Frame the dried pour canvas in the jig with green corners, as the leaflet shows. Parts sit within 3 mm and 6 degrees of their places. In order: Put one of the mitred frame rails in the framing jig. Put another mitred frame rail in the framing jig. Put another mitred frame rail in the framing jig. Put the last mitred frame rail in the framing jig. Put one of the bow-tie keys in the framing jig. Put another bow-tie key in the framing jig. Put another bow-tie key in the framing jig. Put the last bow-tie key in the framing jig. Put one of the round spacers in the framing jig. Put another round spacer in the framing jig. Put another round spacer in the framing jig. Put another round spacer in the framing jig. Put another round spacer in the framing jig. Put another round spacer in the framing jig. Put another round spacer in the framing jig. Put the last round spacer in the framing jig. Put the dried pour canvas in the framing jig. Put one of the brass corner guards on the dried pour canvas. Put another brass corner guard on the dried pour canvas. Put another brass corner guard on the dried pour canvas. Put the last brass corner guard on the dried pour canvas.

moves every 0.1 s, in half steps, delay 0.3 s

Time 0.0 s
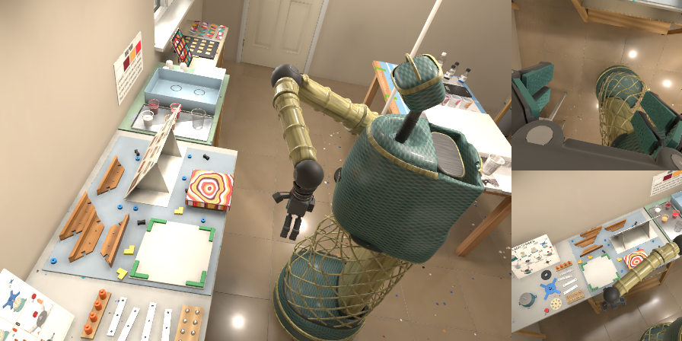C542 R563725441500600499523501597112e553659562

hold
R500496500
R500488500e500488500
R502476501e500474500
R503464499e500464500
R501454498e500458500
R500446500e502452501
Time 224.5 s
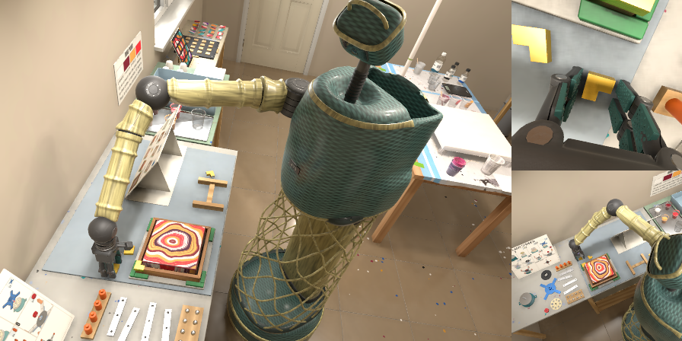C542 R411805434500600500492500400050e437668521

R501470503500480500500
R501480506500456500500
R505488508500438500500
R506492509500428500500
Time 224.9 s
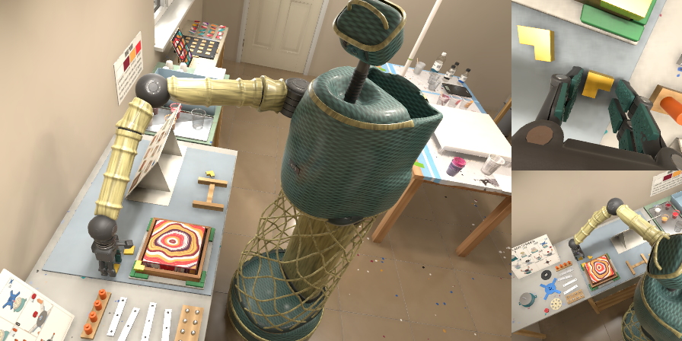C542 R411802434500600500495500400050e437666522

R504490509500424500500
R505488510500422500500
R505488510498420499500
R504490509498420499500
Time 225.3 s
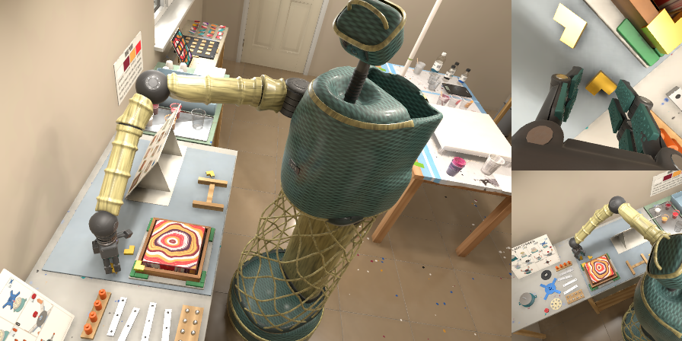C542 R412799436500600500536500407050e436665526

R505490508500422500500
R505490508500424500500
R505496508500436500500
R503506507500456500500
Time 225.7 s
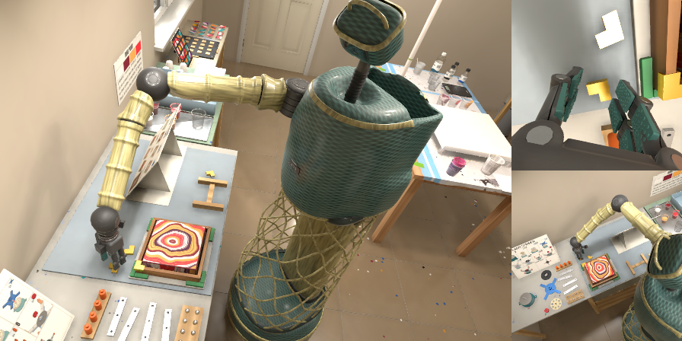C542 R413797438500600500587500450050e435665531

R501510503500476500500
R500506500
R501502498
hold
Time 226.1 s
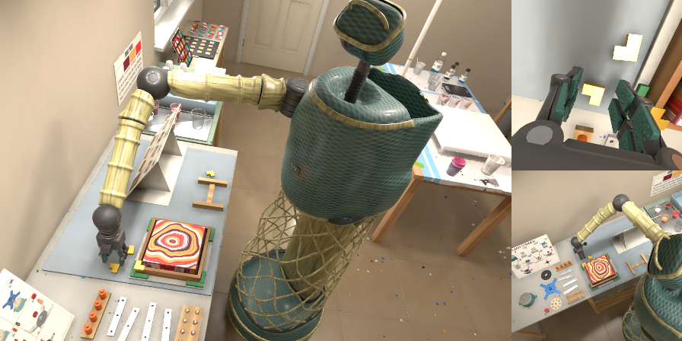C542 R413797440500600500600500490050e435666534

hold
hold
R497512501
R496526502501500498500
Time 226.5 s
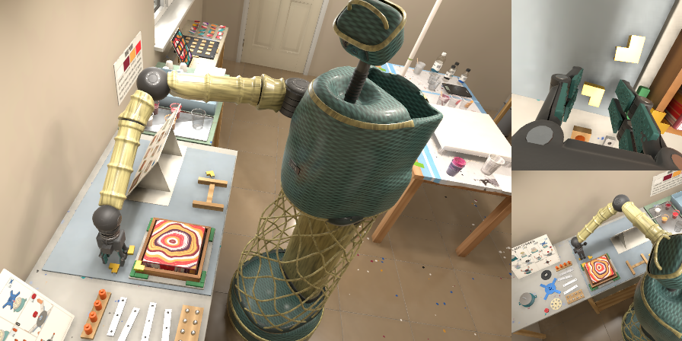C542 R413798440500600500600500492050e435667534

R499530502
R500526500
R500514500
hold
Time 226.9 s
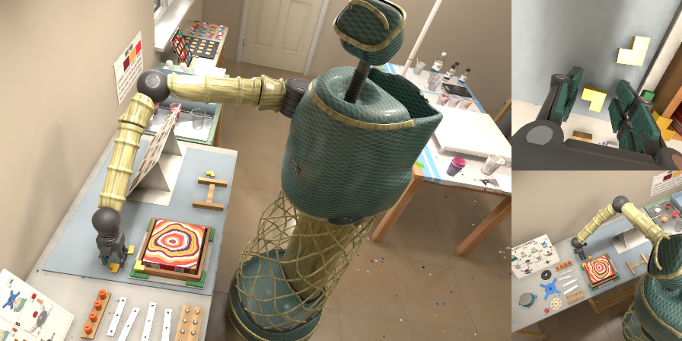C542 R413801440501600500600499492050e435669533

hold
R500500500500500500460
R500500500500500500460
R501500498500500500460
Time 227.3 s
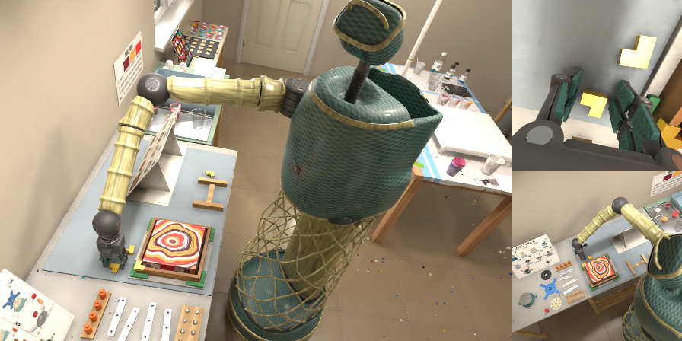C542 R413804440501600500600499492050e435671532

R501500498500500500490
R500498500500500500490
R500498500500500500490
hold
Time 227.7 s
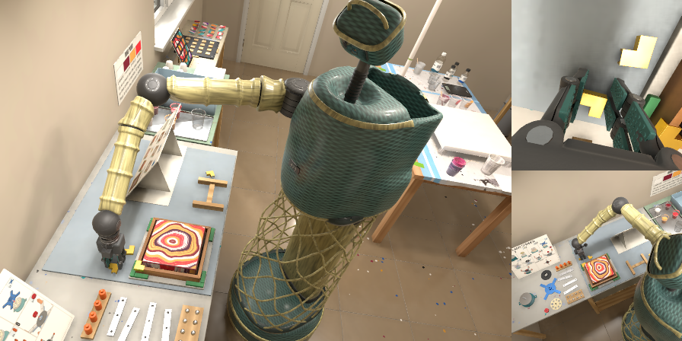C542 R413804440501600500600499492035e435671532

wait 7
R503472499
R506448499
R524436496499512502500
R549440493499524502500
R577442487498540503500
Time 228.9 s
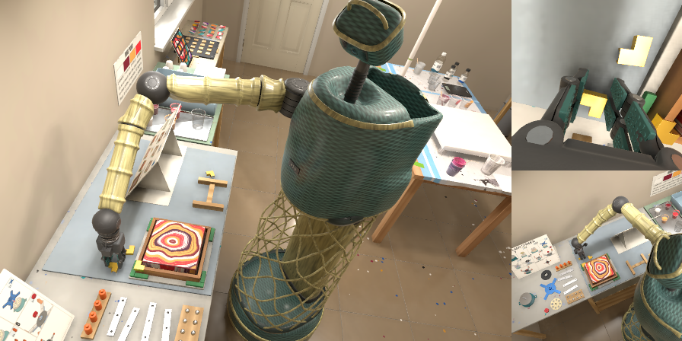C542 R413802440501600500600499492035e435670533

R601448483500554504500
R612464484500558504500
R611482482498558506500
R609494484501560506500
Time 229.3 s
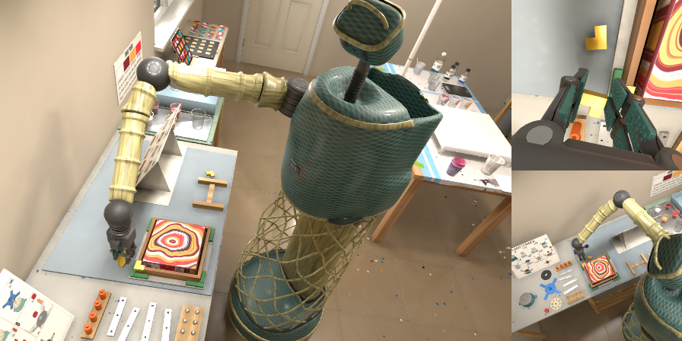C542 R425787438498600498595502468035e435658535

R611498482501560506500
R612500484501560506500
R612500484501560506500
R618500482501562506500
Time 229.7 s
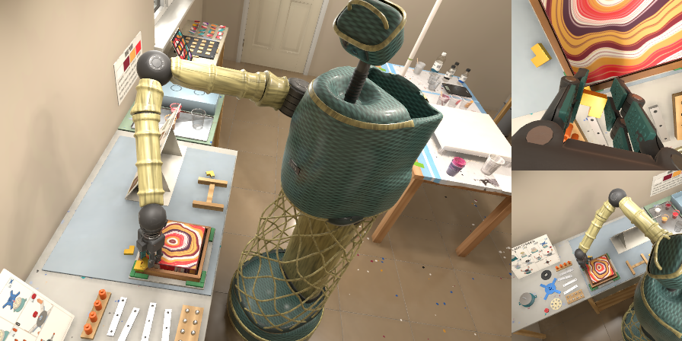C542 R450783434493600500571505430035e438647526

R621500482503564507500
R619500481504564505500
R605504484504558505500e526518429
R580510489504544505500e519526444
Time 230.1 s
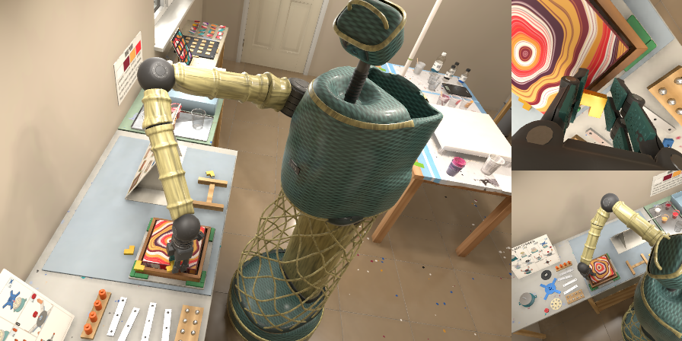C542 R475784430489599505532508406035e442645510

R548524495503526502500e513528461
R523532498500512500500
R508520498
R501504498
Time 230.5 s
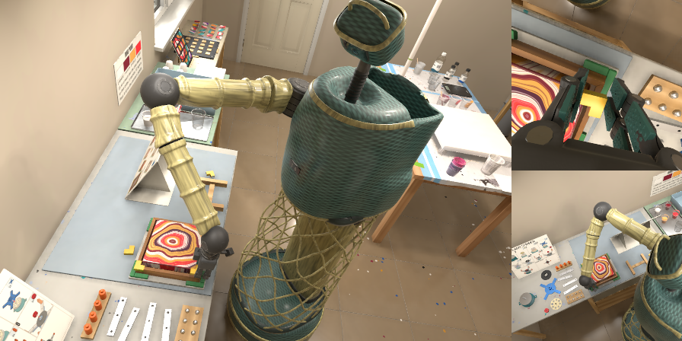C542 R496785427488599513494512401035e448648493

hold
hold
R497508501500502500500
R494516501
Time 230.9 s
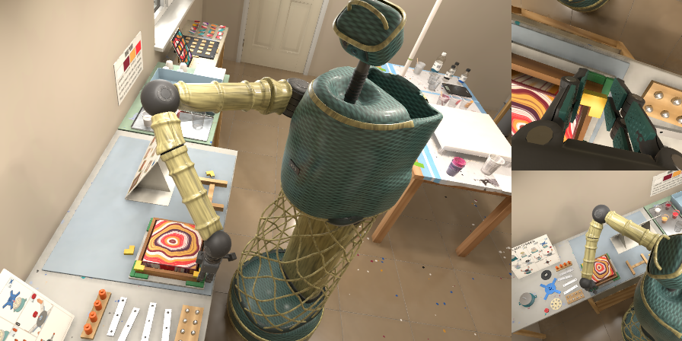C542 R498789426489599513491512401035e449652490

R494516501500502500500
R497510501
R498504503
R496502507498500499500
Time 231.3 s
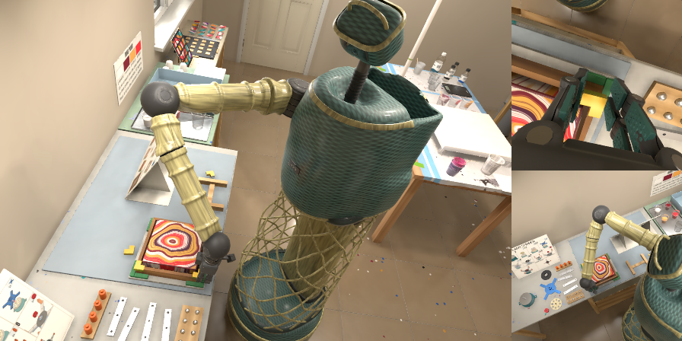C542 R497791426489599513490512401035e448653490

R496502507493500493500
R497504505486500489500
R498504503482500487500
R499504502484500488500
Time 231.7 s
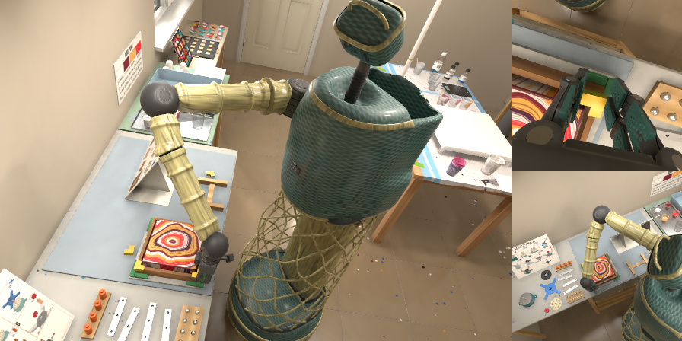C542 R497792427489599512490511401035e448654491

R500502500491500492500
R500500500
hold
hold
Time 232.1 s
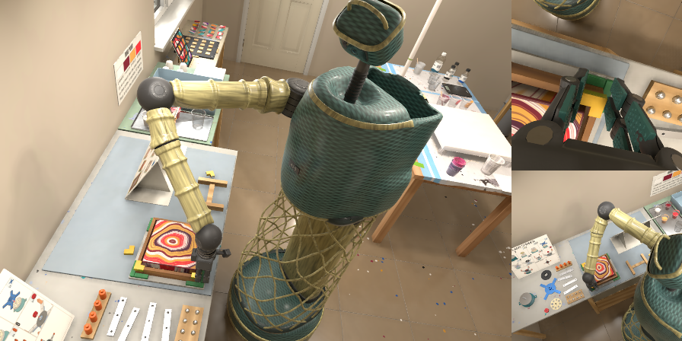C542 R496794428499600500491500400035e443657502

R500500500500500500510
R500500500500500500508
hold
hold
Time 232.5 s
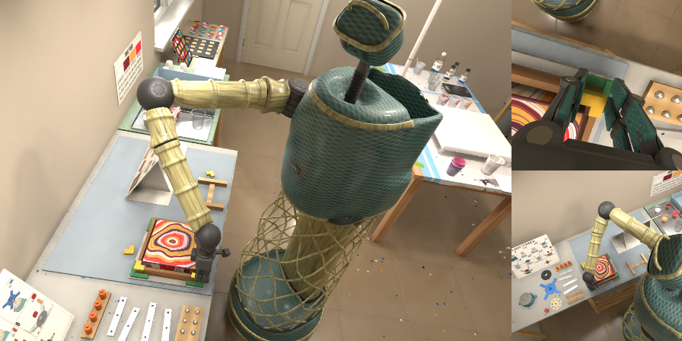C542 R496793428500600500491500400035e442657503

R500496500
R500476500
R500456500
R490452505498498499500
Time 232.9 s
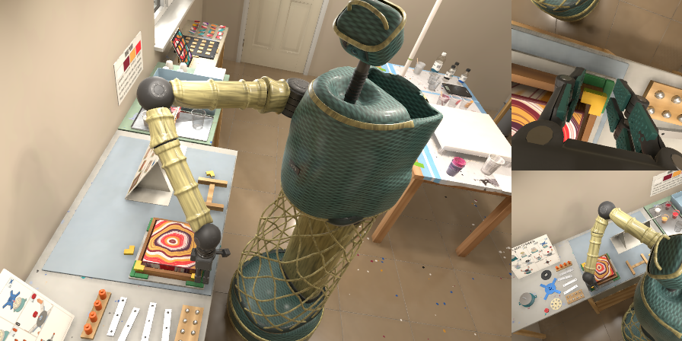C542 R496794428500600500491500400043e442657503

R475460510499498497500
R447476521500496493500
R422494529499494490503
R403500538499494487500
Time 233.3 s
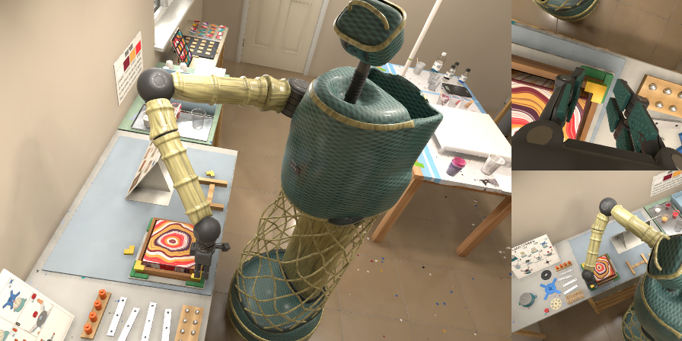C542 R494785429500600499491499400043e442652506

R392502543500492486500
R388502543500492486500
R389502541501492487500
R391502542501492487500
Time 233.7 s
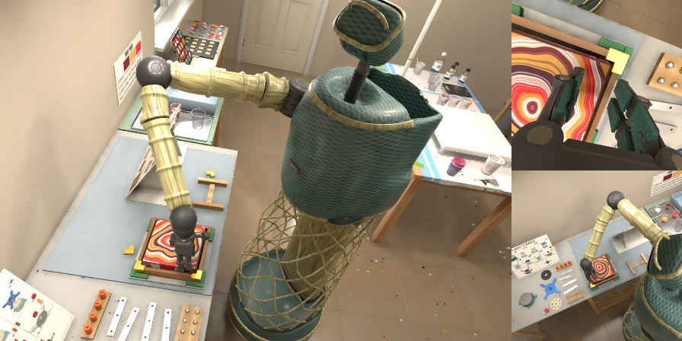C542 R476783436508600499496500400046e438650522

R391502542500492488503e492536573
R391502542500492488500
R396506541500492488500
R416516532499492490500
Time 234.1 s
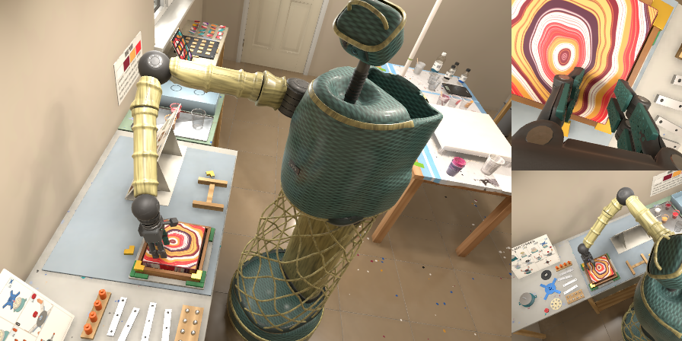C542 R454783444518598500501500400046e435656542

R439528521500494493500
R464538512
R485540505
R497526501
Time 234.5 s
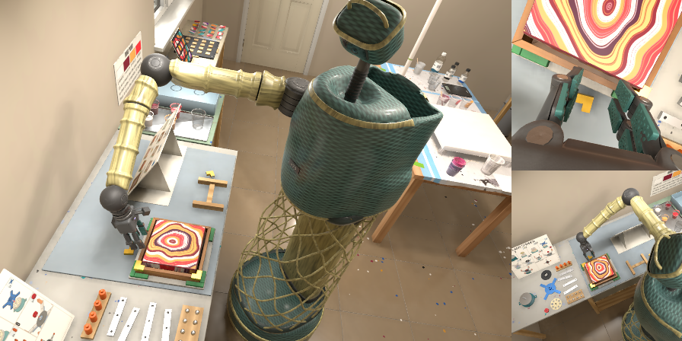C542 R430786454528596502508499400049e434664552

hold
hold
hold
R501512498
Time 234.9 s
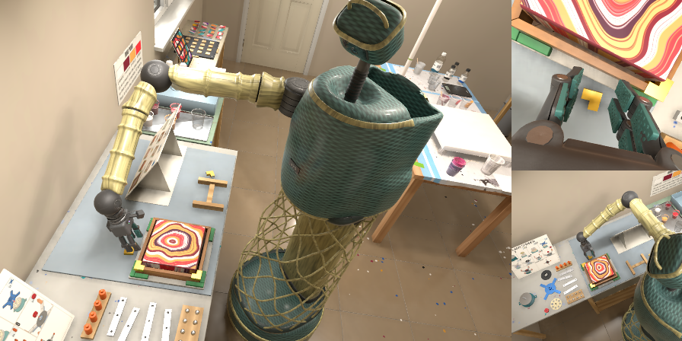C542 R427793455529596502508500400049e434669551

R498526499
R498532499501500498500
R500532500
R503530499
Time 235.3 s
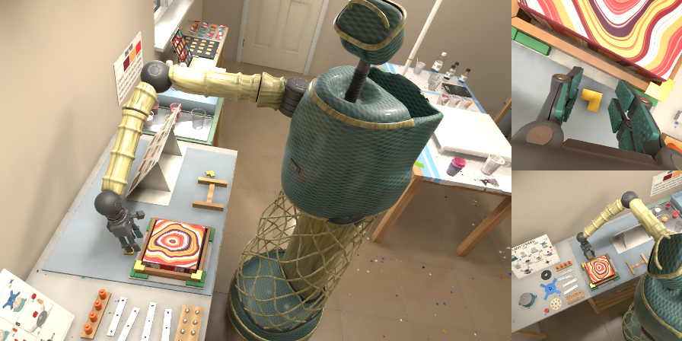C542 R427795455528596502508500400049e434670551

R501526498
R500516500
hold
hold
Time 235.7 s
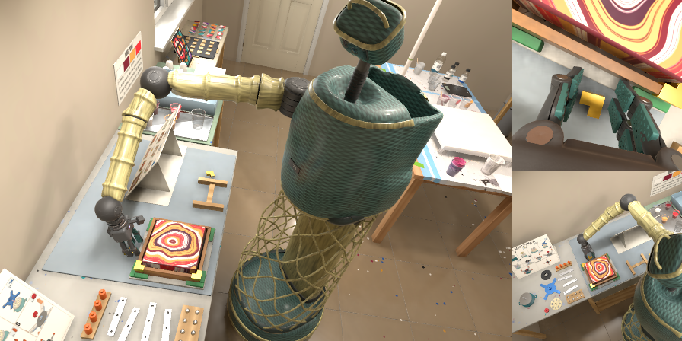C542 R427802455529596503508500400049e434674548

R500498500499500502460
R500498500500500500460
R501500498500500500460
R501500498500500500465
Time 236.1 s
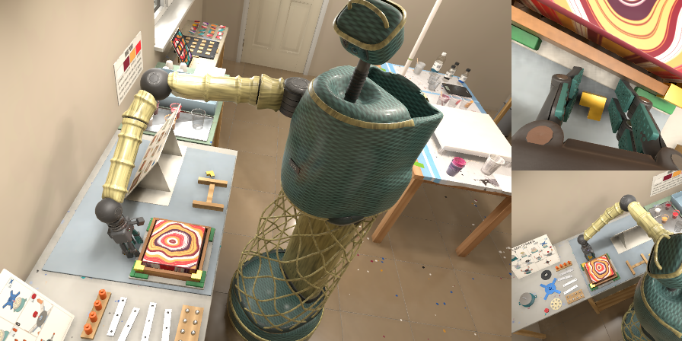C542 R426803455529596503508500400049e434676548

hold
hold
hold
hold
R502478501
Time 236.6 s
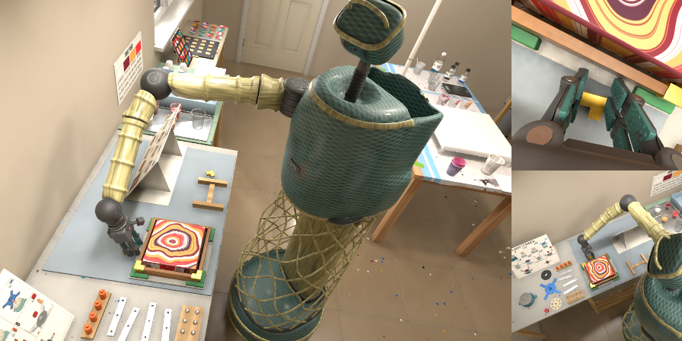C542 R426803455529596502508500400035e434675548

R502452501
R500430500
R504424500500498500500
R512434503502494501500
R526450512502486501500
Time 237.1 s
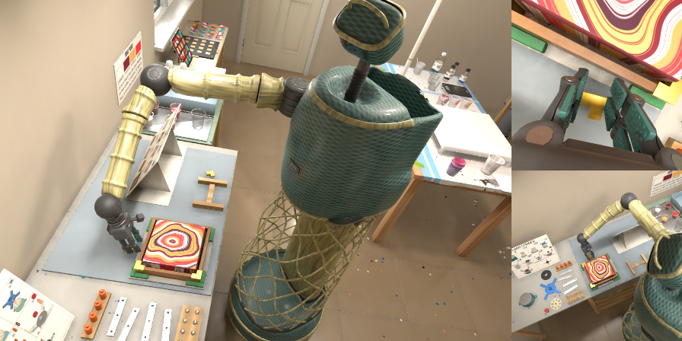C542 R426796456529596502508500400035e434672550

R553472524503470502500
R581492537504456505500
R599498546503446507500e502478511
R608500550503438507500
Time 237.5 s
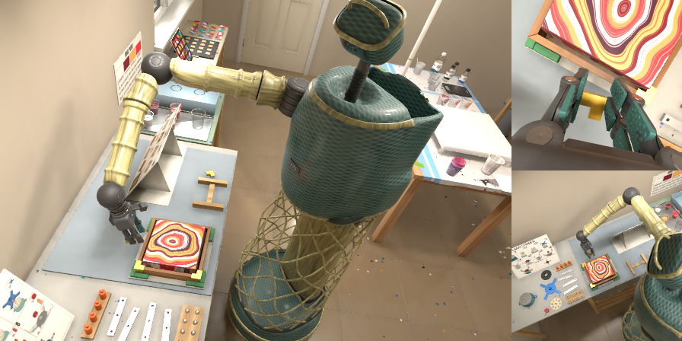C542 R431783457527596505517500401035e434663554

R612498552503436507500
R613500553503436507500
R612500552501438506500
R612500552500438507500e501488484
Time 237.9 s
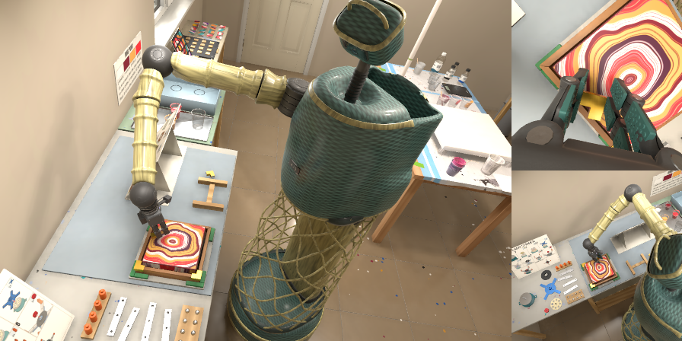C542 R453783467517597516556504417035e435657556

R610498551498438506500
R605500550498440506500
R594504543498448503500
R574508533499458502500
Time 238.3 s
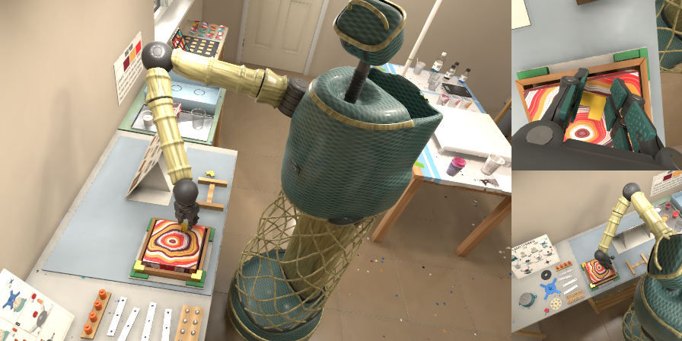C542 R477783479501598521588509453035e435652553

R547520520499474502500
R522530509499488502500
R508522503500496500500
hold
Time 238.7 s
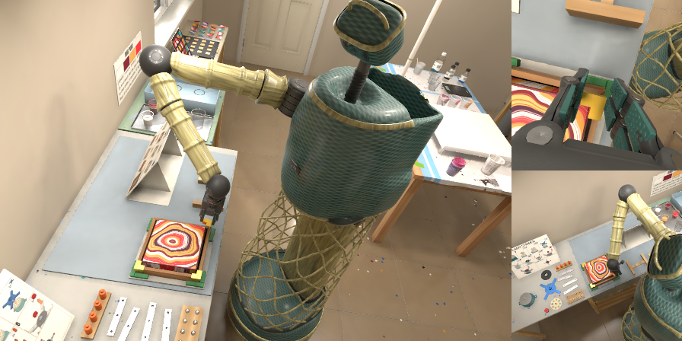C542 R496784487491598518599512488035e435651545

hold
hold
R494508498
R489514498498500499500
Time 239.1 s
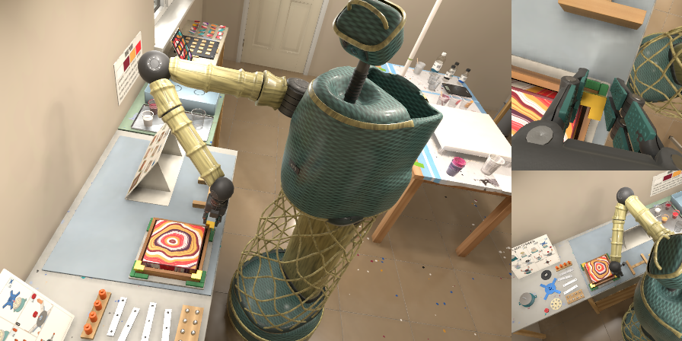C542 R498788488490598517599512491035e435655542

R492514497e498514511
R497512498
R498506496
R494502494
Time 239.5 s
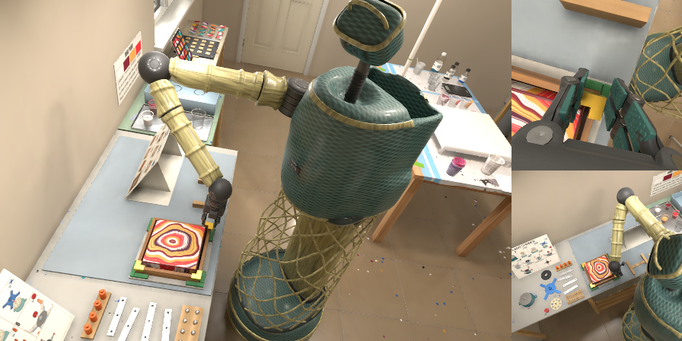C542 R496790488490598517599511490035e435656542

R494500494504500493500
R496502495511500486500
R496502495515500484500
R498502496514500485500
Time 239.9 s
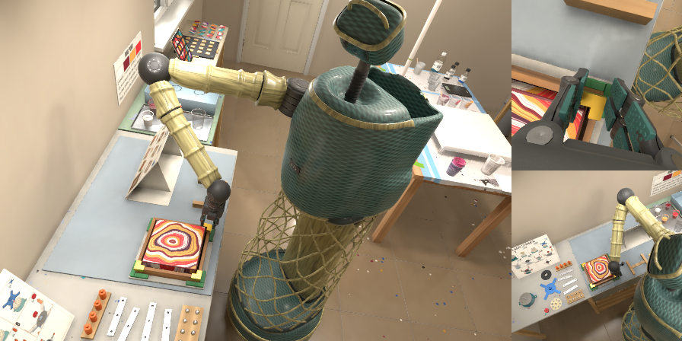C542 R495791487491598517599511491035e434658543

R499500497508500491500
hold
hold
R501500498500500500510
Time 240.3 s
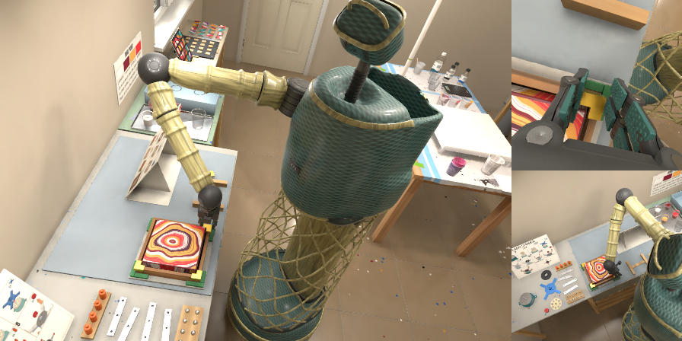C542 R495792486502596527600500491035e435656540

R501500498500500500508
hold
hold
R500498500
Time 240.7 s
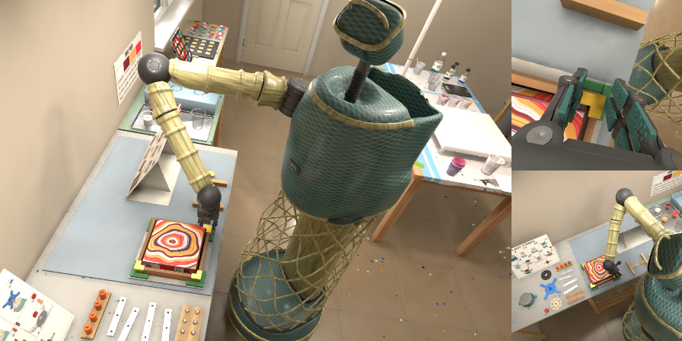C542 R495792486503596527600500491045e435656540

R500488504
R497480512
R490486531496496500500
R481496556493492500503
R473502584490490501500e505490612
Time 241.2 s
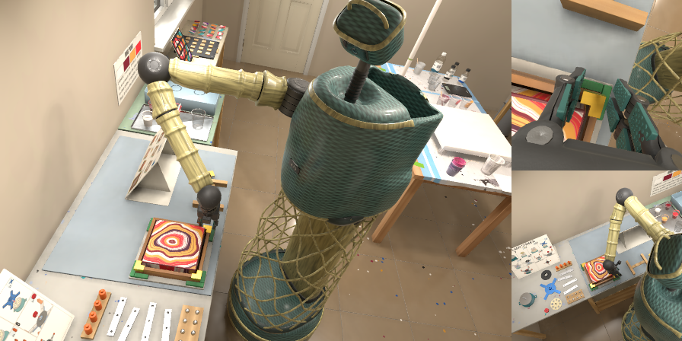C542 R495792486503596527600500491043e435656540

R467502600488486500500e513488641
R464502610488486500500e524486660
R464502610488486500500
R466502609488486500500
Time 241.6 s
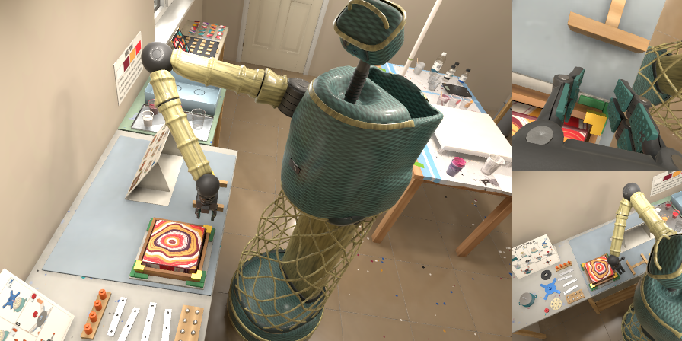C542 R490789498501597522600500496046e435652557

R469502606488486500500
R479502596490486501500
R489502585493488500500
R494502577493490500503
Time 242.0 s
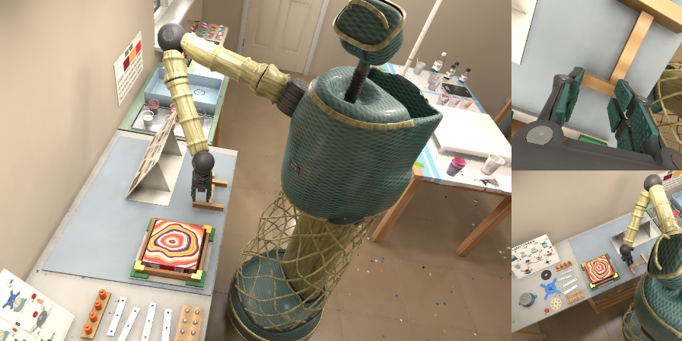C542 R482790523500599513600499508046e444649593

R502500568494492498500e574504604
R508500562496492500500e559494571
R510502556496492500500e531460526
R511502557496492500500e507430485
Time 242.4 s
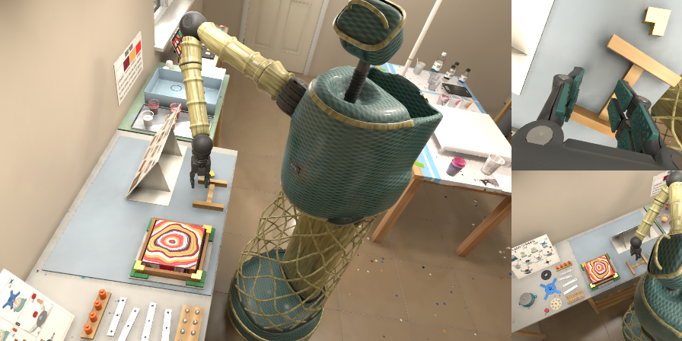C542 R479791543499600505599500517049e460647623

R519502571494492498500e495408459
R527500588492490497500e500406460
R530502588492488497500e515438488
R527510576494490498500e523472512
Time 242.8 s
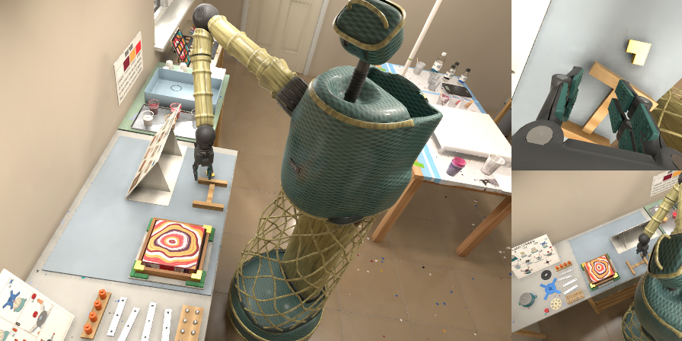C542 R481791555500600500597500522049e469640632

R516522553497494498500e518504521
R507534526e505530522
R503526507e497530512
R502510501e498514503
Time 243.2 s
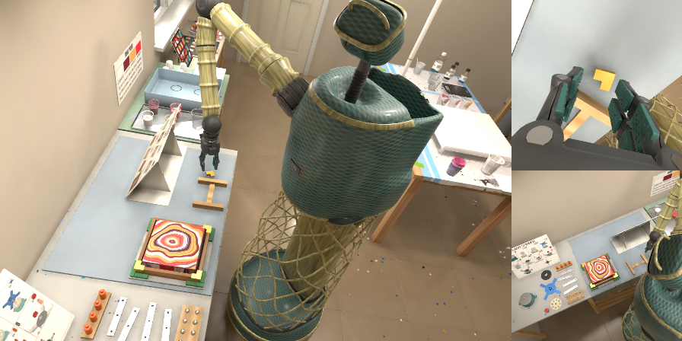C542 R488792575502600493595501531049e472626629

Re500502500
hold
hold
R501494498505500503500
